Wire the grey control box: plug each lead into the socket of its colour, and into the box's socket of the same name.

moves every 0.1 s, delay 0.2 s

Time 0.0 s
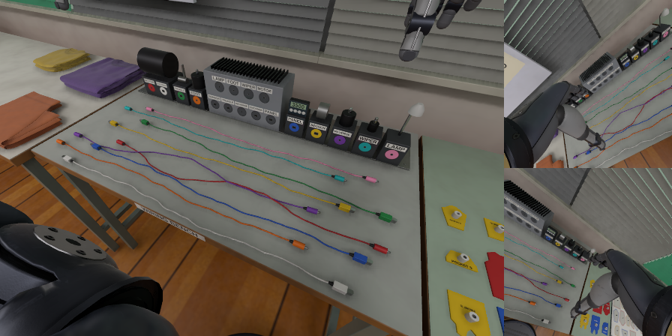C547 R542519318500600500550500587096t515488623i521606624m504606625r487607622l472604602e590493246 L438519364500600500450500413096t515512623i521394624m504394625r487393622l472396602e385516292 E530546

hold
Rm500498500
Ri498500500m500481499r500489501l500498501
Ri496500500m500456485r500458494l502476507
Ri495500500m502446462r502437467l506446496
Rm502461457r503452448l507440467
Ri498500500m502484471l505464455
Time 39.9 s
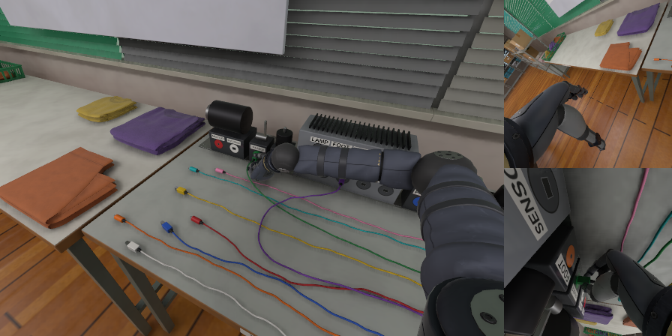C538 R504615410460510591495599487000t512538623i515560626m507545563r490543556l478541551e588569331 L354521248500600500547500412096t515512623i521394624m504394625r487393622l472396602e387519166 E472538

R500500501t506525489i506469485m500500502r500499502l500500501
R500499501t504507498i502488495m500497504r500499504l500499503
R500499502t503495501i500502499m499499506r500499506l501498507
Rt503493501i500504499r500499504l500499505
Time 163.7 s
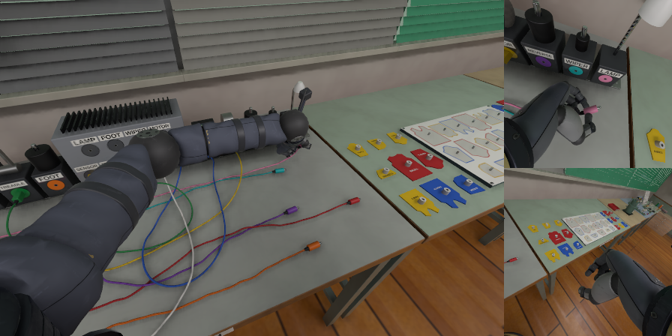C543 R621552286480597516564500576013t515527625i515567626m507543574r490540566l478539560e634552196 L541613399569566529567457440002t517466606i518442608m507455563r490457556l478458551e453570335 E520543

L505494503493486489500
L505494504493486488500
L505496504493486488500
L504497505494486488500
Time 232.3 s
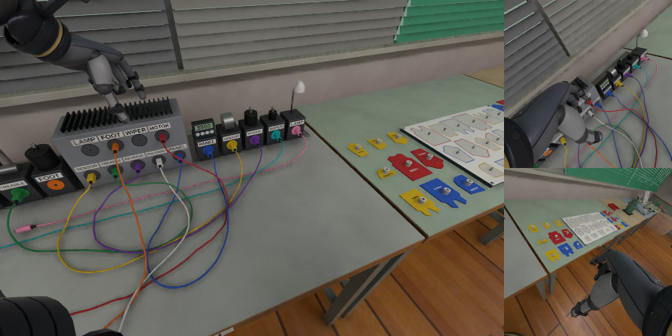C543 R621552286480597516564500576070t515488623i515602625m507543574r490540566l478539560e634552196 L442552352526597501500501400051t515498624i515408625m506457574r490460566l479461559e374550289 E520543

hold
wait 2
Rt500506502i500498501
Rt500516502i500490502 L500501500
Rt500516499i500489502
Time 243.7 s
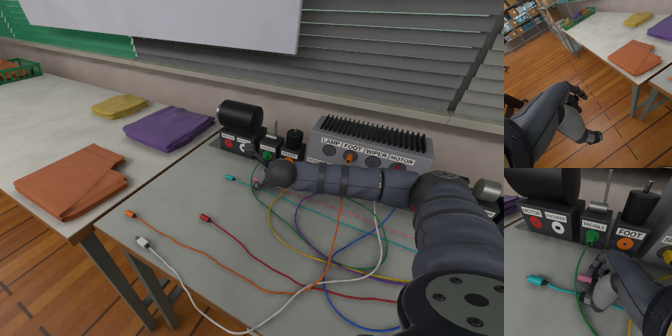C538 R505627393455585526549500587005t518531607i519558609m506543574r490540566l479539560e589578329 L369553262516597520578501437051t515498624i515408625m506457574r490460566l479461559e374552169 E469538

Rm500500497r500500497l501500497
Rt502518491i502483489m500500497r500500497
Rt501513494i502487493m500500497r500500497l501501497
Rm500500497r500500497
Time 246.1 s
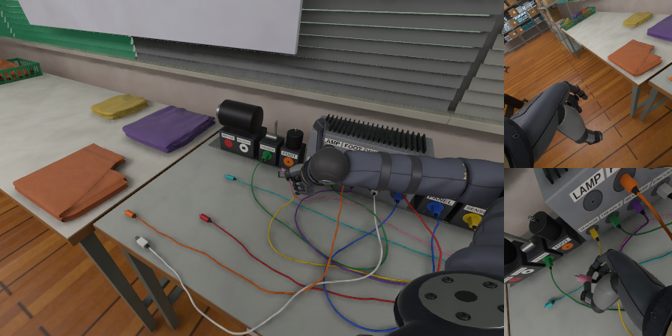C538 R523607376431552550571559537003t517534607i518557609m507545562r490543555l478542550e611561312 L369553262516597520578501437051t515498624i515408625m506457574r490460566l479461559e374552169 E469538

R516490492496512513500
R516490494495512514500
R515491496495512514500
R515492498496513513500
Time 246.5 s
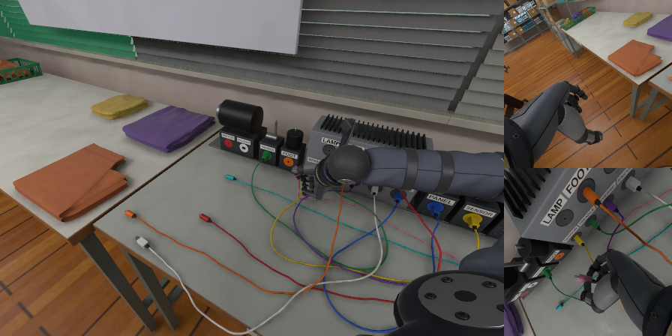C538 R531601372433540562562576518003t517534607i518557609m507545562r490543555l478542550e617551302 L369553262516597520578501437051t515498624i515408625m506457574r490460566l479461559e374552169 E469538

R516493501496513513500
R516494504496512513500
R516494507496512513500
R515495509496513513500e505497489
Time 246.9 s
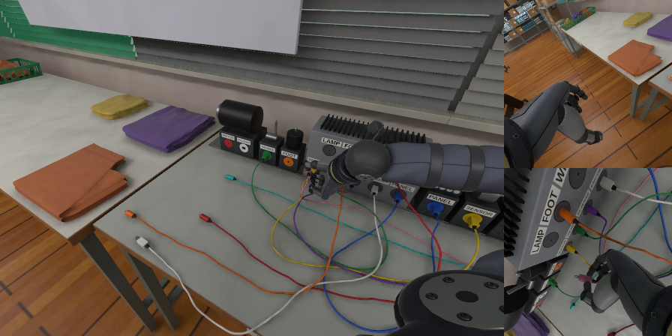C538 R537598372437532571549587504003t517534607i518557609m507545562r490543555l478542550e619546297 L369554262516597520578501437051t515498624i515408625m506457574r490460566l479461559e374552169 E469538

R515496512496513513500
R515497515496512513500
R513498517497509510500
R511499516498506506500
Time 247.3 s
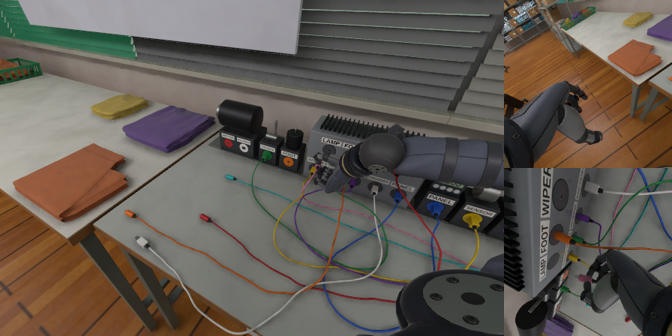C538 R545595377447525581528595489003t517534607i518557609m507545562r490543555l478542550e621544292 L369553262516597520578501437051t515498624i515408625m506457574r490460566l479461559e374552169 E469538

R507500512
R504500507
R502500503t502512494i502488493m500500501
hold
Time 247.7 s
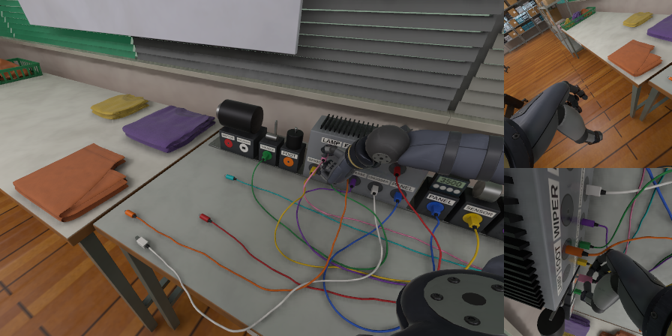C538 R549595383452523585520597485003t517534607i518557609m507545562r490543555l478542550e621544292 L369553262516597520578501437051t515498624i515408625m506457574r490460566l479461559e374552169 E469538

R501500501
hold
hold
Rt502514492i503486491r500500501l500500501
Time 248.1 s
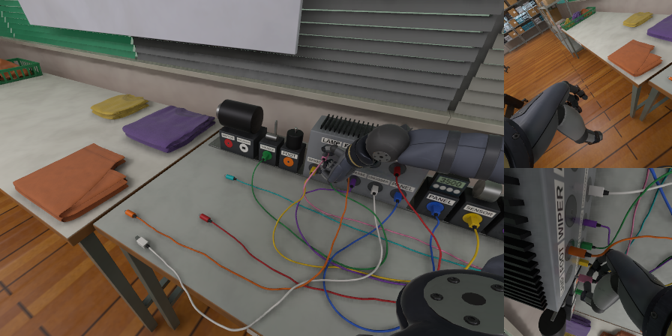C538 R549595384452523585520597485003t517534607i518557609m507545563r490543555l478542550e621544293 L369553262516597520578501437051t515498624i515408625m506457574r490460566l479461559e374552169 E469538

Rt502512494i502488493
hold
R500500501500500501500t502511495
R501499502499501501500t502509495i502490494
R503499504497501502500t502508496i502491495
R503499505
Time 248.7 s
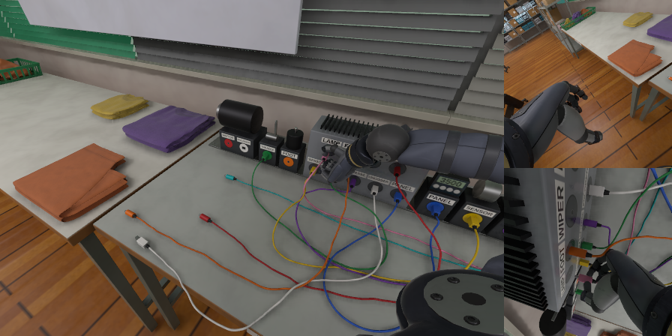C538 R550595384452522585519597485003t517533607i518557609m507545563r490543556l478542551e621544293 L369553262516597520578501437051t515498624i515408625m506457574r490460566l479461559e374552169 E469538

R503500505t501509496i502490495
R502500505t501510495i502489494
R502499505t501511495
R502499505t502512494i502488493
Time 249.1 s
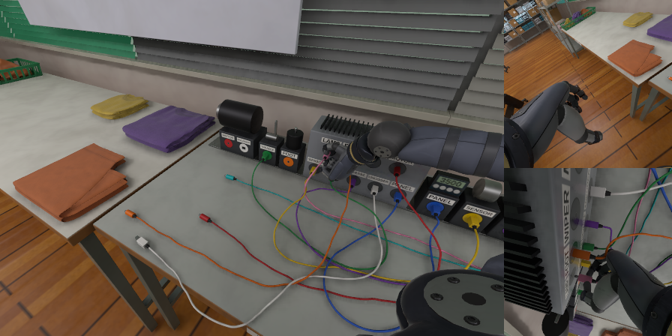C538 R551595385453524585517597482003t517533607i519557609m507545563r490543556l478542551e621544293 L369553262516597520578501437051t515498624i515408625m506457574r490460566l479461559e374552169 E469538

R502499505i501487492
R502499505
Ri497488493
Ri500488493
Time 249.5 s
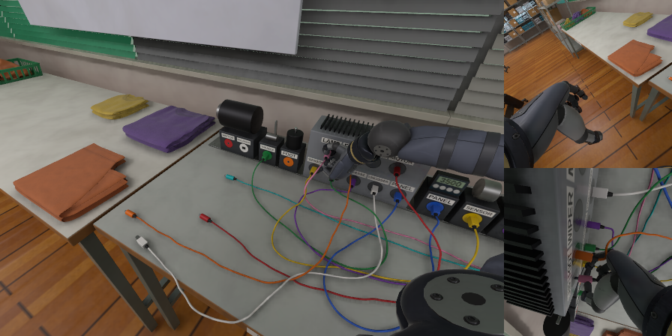C538 R551595386453524585517597482003t515534607i522557609m507545563r490543556l478542551e621545294 L369553262516597520578501437051t515498624i515408625m506457574r490460566l479461559e374552169 E469538

hold
hold
hold
R501499503496499501500
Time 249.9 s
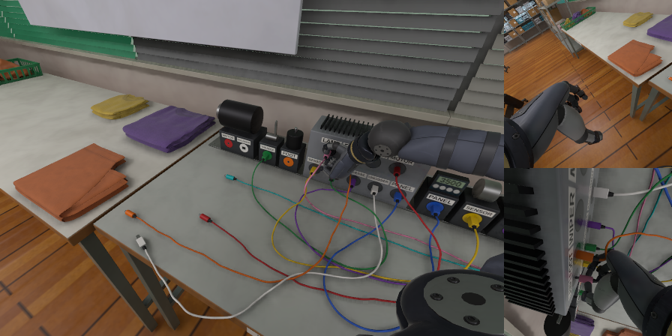C538 R552595387453523585517597483003t515534607i521557609m507545563r490543556l478542551e621545294 L369553262516597520578501437051t515498624i515408625m506457574r490460566l479461559e374552169 E469538

R500499502493498503500
R499499501493498503500
R498499500495498502500
R499500501
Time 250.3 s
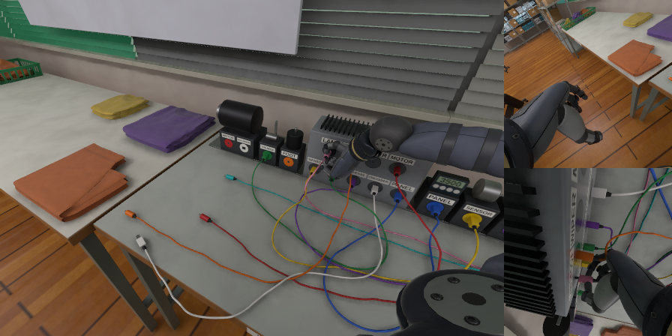C538 R552595386452527583514596477003t515534607i521557609m507545563r490543556l478542551e621545294 L369553262516597520578501437051t515498624i515408625m506457574r490460566l479461559e374552169 E469538

R500500502
R501499504
R502499505
hold
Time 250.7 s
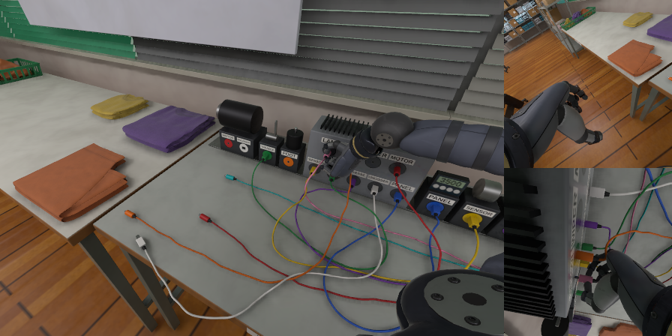C538 R551595386451529582513596474003t516534607i521557609m507545563r490543556l478542551e620545294 L369553262516597520578501437051t515498624i515408625m506457574r490460566l479461559e374552169 E469538

R501500505
hold
hold
hold
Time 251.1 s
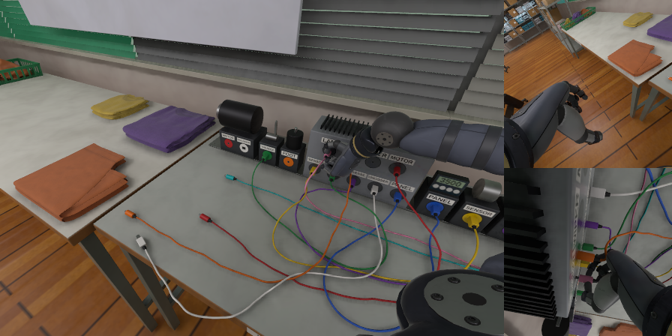C538 R552595387451529582513596474003t515534607i521557609m507545563r490543556l478542551e620545295 L369553262516597520578501437051t515498624i515408625m506457574r490460566l479461559e374552169 E469538

R502499506500502499500
R504499508500505499500t504518489i502482488m500499501
R504498510500507499500t506526482i504475480
R505498511500507499500t507527481i505474479
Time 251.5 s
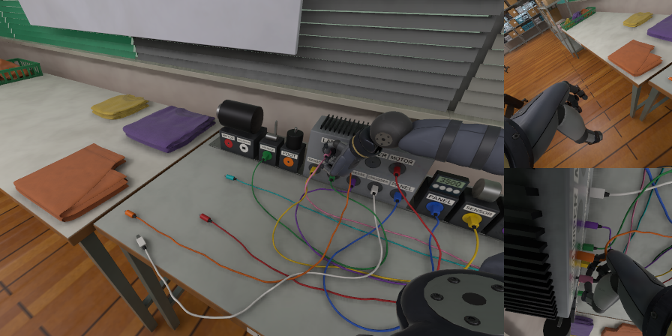C538 R552595387454529584512596473002t514534606i520557608m507545563r490543556l478542551e620546295 L369553262516597520578501437051t515498624i515408625m506457574r490460566l479461559e374552170 E469538

R506499511500507499500m500500499
R507499512501507499500m500501499
R508499513501507499500
R509498514501506499500
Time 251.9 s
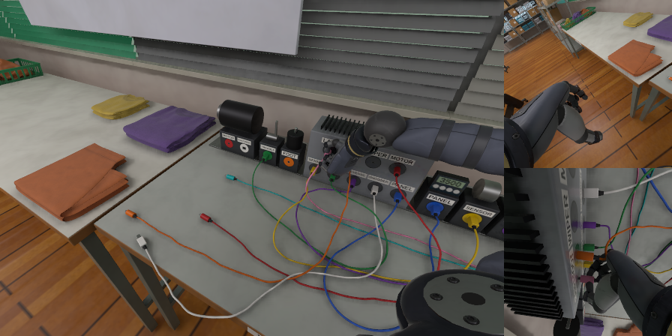C538 R553594389464529589510596472001t512535606i518558608m507545563r490543556l478542551e620547298 L369554262516597521578501437051t515498624i515408625m506457574r490460566l479461559e374552170 E469538

R509498513501504499500
hold
hold
R508498511500500500500
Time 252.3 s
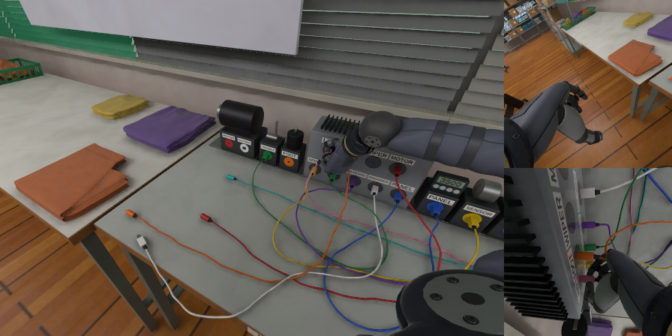C538 R554594390470529591508596472001t512536605i518558609m507545563r490543556l478542551e619548299 L369554262516597521578501437051t515498624i515408625m506457574r490460566l479461559e374552170 E469538

R507499510
R504499507t508521487i505477484m500499502r500499501l501499501
R500499503t507509495i502490493m500498506r500499502l501498503
R499499502t506497501i500503498m500500508r500497506l500499505
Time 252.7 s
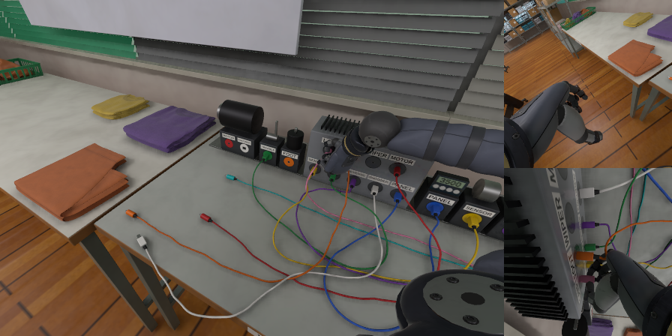C538 R554594390470529591508596472001t512536606i518558609m507545563r490543556l478542551e619548299 L369554262516597521578501437051t515498624i515408625m506457574r490460566l479461559e374552170 E469538

Rt505494500i499506499m500501507r500498508l501498507
Rt505494501i500506500r500499507
Ri500504500m499500503r500501505
R498500503t500499500i500501500m499500503r500500504l500500501
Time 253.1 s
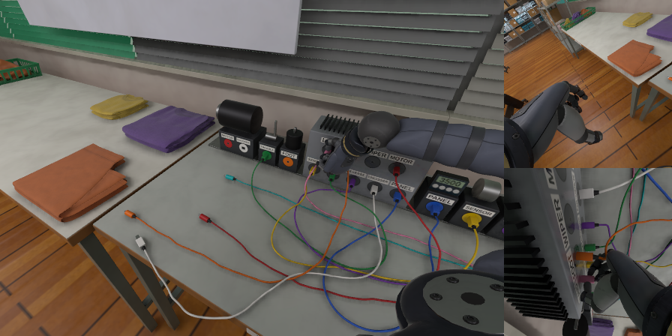C538 R553594389470528591508596473008t517531606i518563607m507545571r490540563l479539558e619548299 L369553262516597520578501437051t515498624i515408625m506457574r490460566l479461559e374552169 E469538

Ri500499500m500499504r500500503
hold
Rm500499504
R499501503
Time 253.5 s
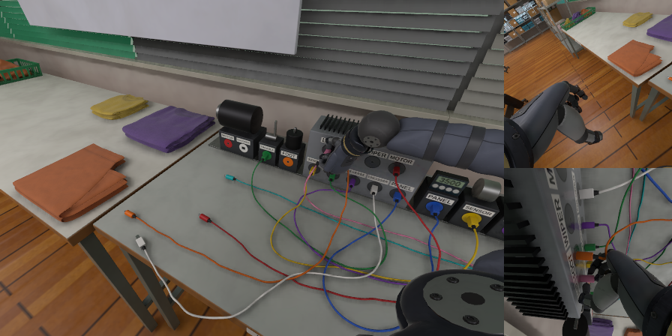C538 R553594389470529591508596473010t518529606i518565608m506544573r490540568l479539560e618548299 L369553262516597520578501437051t515498624i515408625m506457574r490460566l479461559e374552169 E469538

hold
R500500499t500498500i500502500r499501500
R502498491m500501502r499501499
R502494484500498498500t500498500i499502500
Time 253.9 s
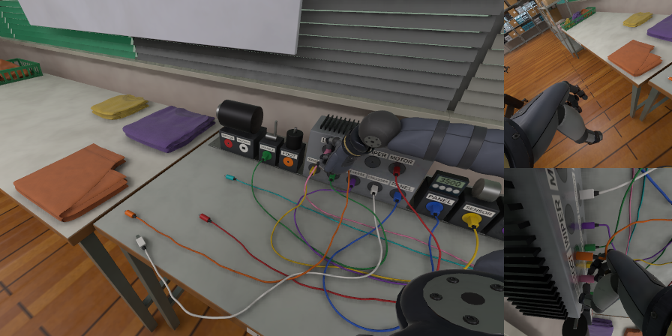C538 R553593389470528591508596473010t517529606i518565608m506543576r490540568l479539560e619547298 L369553262516597520578501437051t515498624i515408625m506457574r490460566l479461559e374552169 E469538

R498488481501495495500m500500499r500500499
R492486482502491492500m500500498
R488488487503488490500r501500499
R487490492503486488500
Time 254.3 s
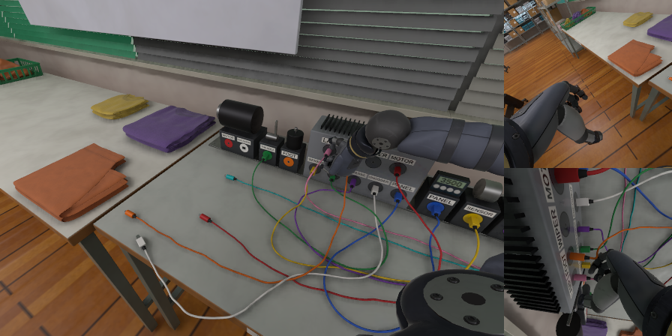C538 R553590382467529590514596474013t518527606i517567608m506543576r490541567l479539560e620544294 L369553262516597520578501437051t515498624i515408625m506457574r490460566l479461559e374552169 E469538

R485491495504486487500m500500499
R482492496504486487500
R480493498504486488500
R478494500504486488500
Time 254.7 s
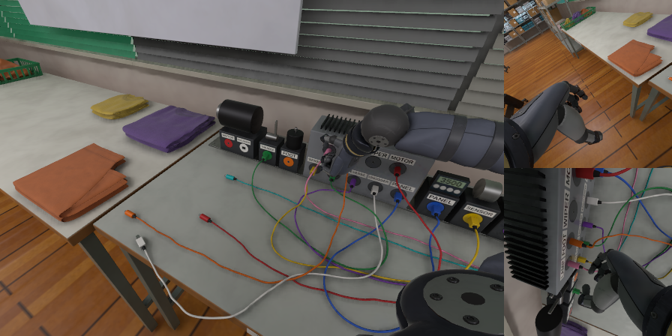C538 R545585378453532582538591486013t518527606i517567608m506543574r490541566l479539560e619546296 L369553262516597520578501437051t515498624i515408625m506457574r490460566l479461559e374552169 E469538

R477496502504486487500
R476499503504486487500
R475500505504486488500
R473502506504486488500
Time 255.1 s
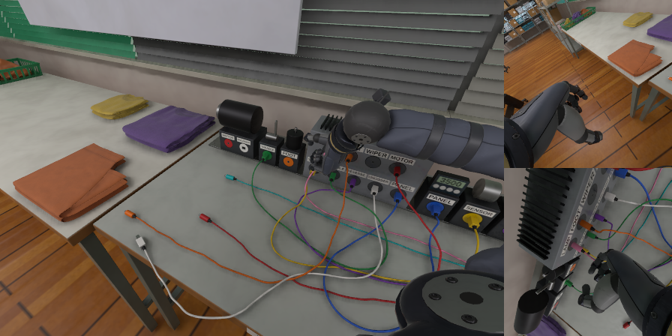C538 R536584378444537574554584499013t518527606i517567608m506543574r490541566l479539560e617551303 L369553262516597520578501437051t515498624i515408625m506457574r490460566l479461559e374552169 E469538

R472504507504486488500
R472506508504486488500
R472508509504486487500e476519524
R471510509504486487500e474516523
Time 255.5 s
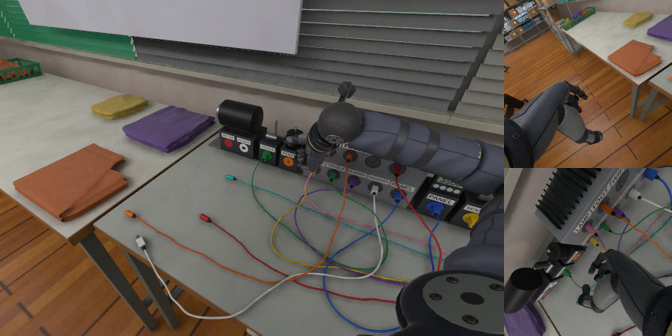C538 R524585381437544564567572517013t518527606i517567608m506543574r490541566l479539560e609561314 L369553262516597520578501437051t515498624i515408625m506457574r490460566l479461559e374552169 E469538

R471511510504487488500
R472514510504487488500
R472515510504486488500
R473516511504486488500
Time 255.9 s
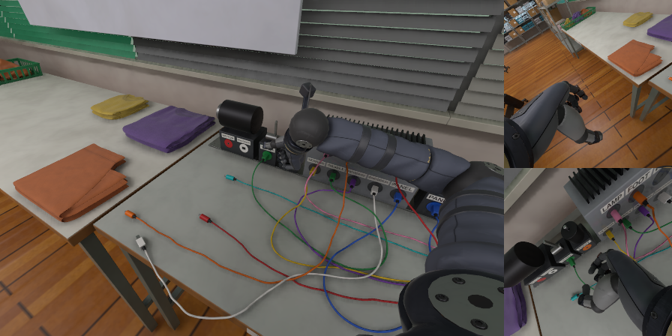C538 R510591385434554552574555538013t518527606i517567608m506543574r490541566l479539560e596571326 L369554262516597520578501437051t515498624i515408625m506457574r490460566l479461559e374552169 E469538

R473517511504486488500
R474519510504486488500
R475520510504486487500
R477520510504486487500
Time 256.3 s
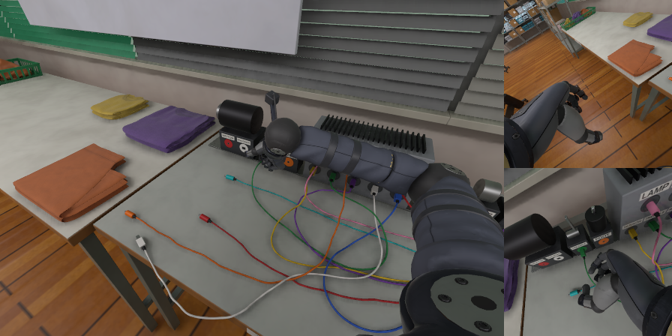C538 R499599389435564541573539557013t518527606i517567608m506543574r490541566l479539560e586576332 L369554262516597520578501437051t515498624i515408625m506457574r490460566l479461559e374552169 E469538

R479519510504486488500
R480519509504486488500
R482519508504486488500
R484518507505486488500
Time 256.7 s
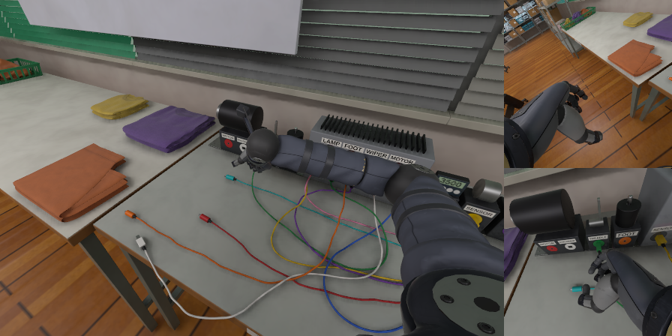C538 R490607393439573532566524571013t518527606i517567608m506543574r490541566l479539560e579579334 L369554262516597520578501437051t515498624i515408625m506457574r490460566l479461559e374552169 E469538

R487516506505486488500
R489514505504487488500
R491513504503488489500
R494511503502490492500
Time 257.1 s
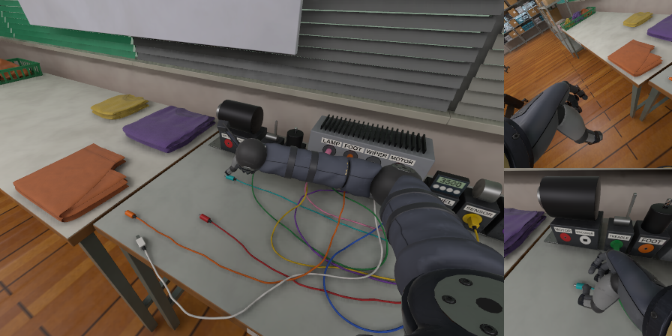C538 R484615395448581525552507585013t518527606i517567608m506543574r490541566l479539560e573580336 L369554262516597520578501437051t515498624i515408625m506457574r490460566l479461559e374552169 E469538

R498508501502495496500
R500504500501499499500
R500502499
R500501500
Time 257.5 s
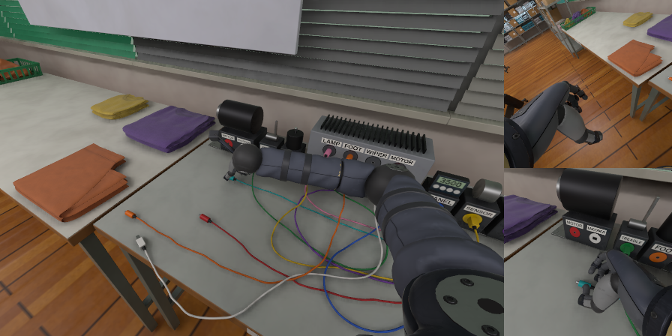C538 R482620396454586522542500591013t518527606i517567608m506543574r490541566l479539560e571581337 L369554262516597520578501437051t515498624i515408625m506457574r490460566l479461559e374552169 E469538

hold
hold
hold
R500506499
R500512499500501500500
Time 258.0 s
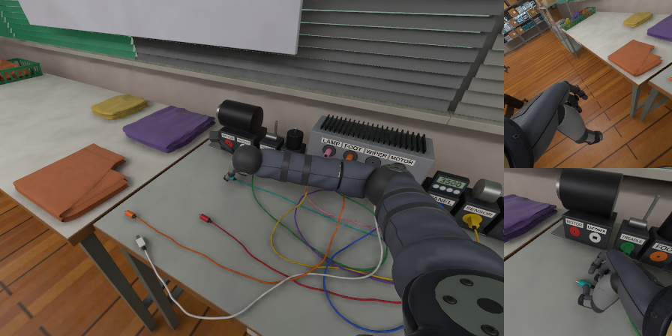C538 R482620396453586522543500590013t518527606i517567608m506543574r490541566l479539560e571581337 L369554262516597520578501437051t515498624i515408625m506457574r490460566l479461559e374552169 E469538

R500514500
R500512500
R500510500
R500507500
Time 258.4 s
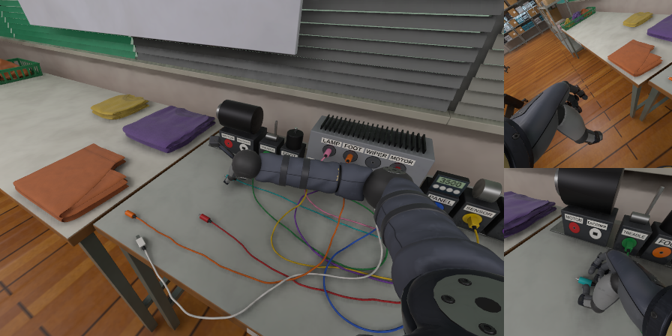C538 R482624396453586522543500590013t518527606i517567608m506543574r490541566l479539560e570583337 L369554262516597520578501437051t515498624i515408625m506457574r490460566l479461559e374552169 E469538

R500504500
hold
hold
Rt500504500i501496500
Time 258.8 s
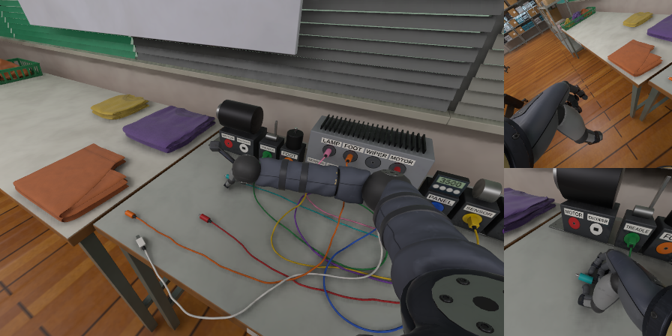C538 R482627396453586522543500590013t518527606i517567608m506543574r490541566l479539560e570584336 L369554262516597520578501437051t515498624i515408625m506457574r490460566l479461559e374552169 E469538

Rt500505500i501495500
hold
Ri500495500
Ri500495500
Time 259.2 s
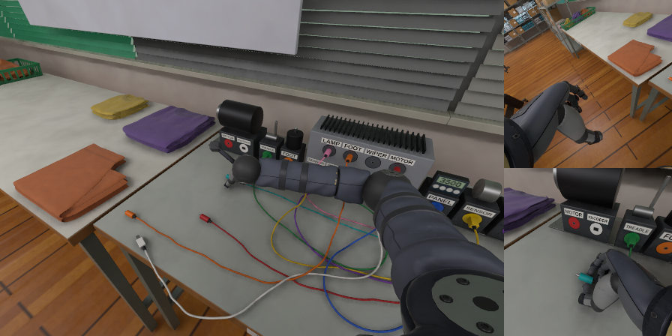C538 R482627396454586522543500590009t518530606i518564608m506543574r490541566l479539560e570584336 L369554262516597520578501437051t515498624i515408625m506457574r490460566l479461559e374552169 E469538

Rt499502500i500495500
Rt500502499i501496498
Rt501512494i502488493m500500498r500500497l500501498
Rt502520489i504481488m500500497l501500497
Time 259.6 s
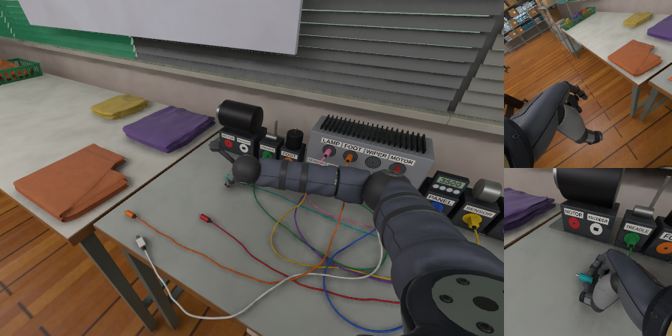C538 R482627396454586522543500590005t518532606i518559608m506543574r490541566l479539560e570584336 L369554262516597520578501437051t515498624i515408625m506457574r490460566l479461559e374552169 E469538

Rt502517491i503484491m500500497r500500497l501500497
Rt502514493i503487493m500500497r500500497l501501498
Rt501510496i501490496m500500497l501500498
Ri502490495m500500497r499500497l500500498
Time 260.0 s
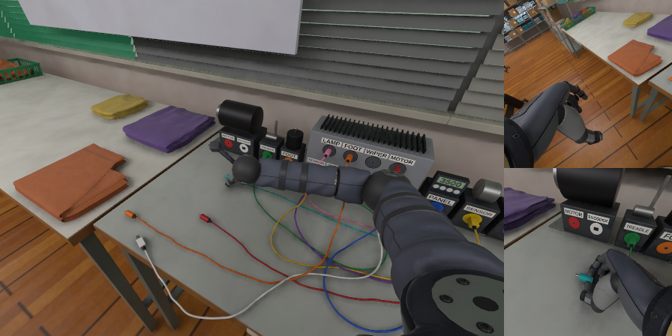C538 R482627396454586522543500590002t517534605i519557607m506543571r491541563l479539557e570584336 L369554262516597520578501437051t515498624i515408625m506457574r490460566l479461559e374552169 E469538

Rt501511495m500500497l500500498
Ri502489494m500500497r500500497l500500498
R501499500m500500497l500501498
R501495500499502503500r500501497l500501498
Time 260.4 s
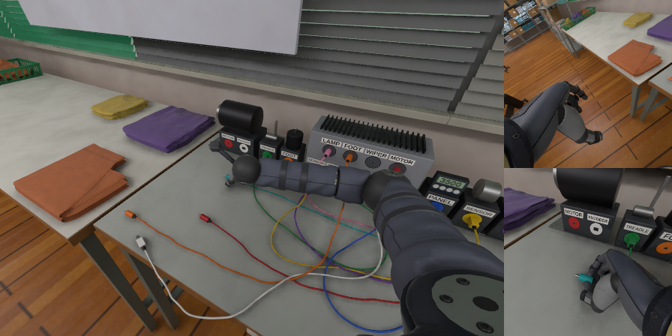C538 R482627396454586522543500590002t517534606i518557608m506543567r490540560l479540554e570584336 L369554262516597520578501437051t515498624i515408625m506457574r490460566l479461559e374552169 E469538

R502489499498505506500m500501498
R504485498496509509500
R505484497495511511500m500501499r500501499l500501499
R508483496495512513500
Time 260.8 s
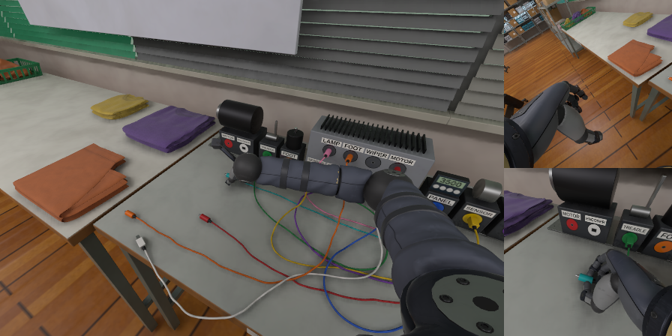C538 R482625396451584523546503588002t517534606i518557608m506544564r490541557l479541552e571583336 L369554262516597520578501437051t515498624i515408625m506457574r490460566l479461559e374552169 E469538

R510482494495513513500
R514482493495513513500
R516482492495513513500
R520481490495513513500
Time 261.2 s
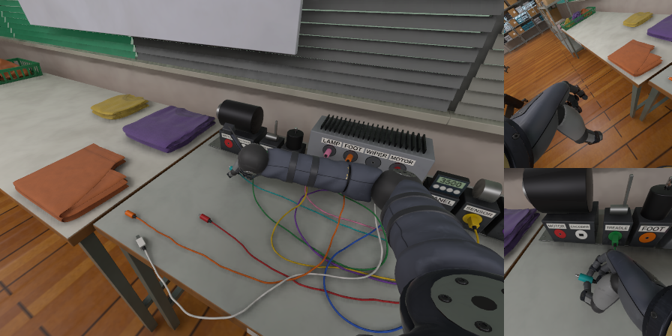C538 R485617394441576527560519578003t517534606i518557608m506545563r490542556l478542551e575582335 L369554262516597520578501437051t515498624i515408625m506457574r490460566l479461559e374552169 E469538

R523480488495513513500
R526480487495512513500
R529481486495512513500t502512494i503488494r499501500
R533482484494513513500t501511494i502489494
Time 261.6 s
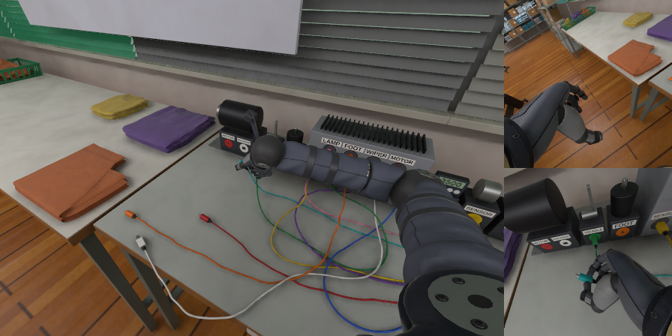C538 R493609390433565534568537563003t517534606i518557608m506545563r490542556l478542551e583580332 L369554262516597520578500437051t515498624i515408625m506457574r490460566l479461559e374552169 E469538

R535482483494513513500t502512494i500488493
R538483482495512513500
R540483482495512513500t504514493i500486492
R543484481495513513500t503512494i496489493r500501499
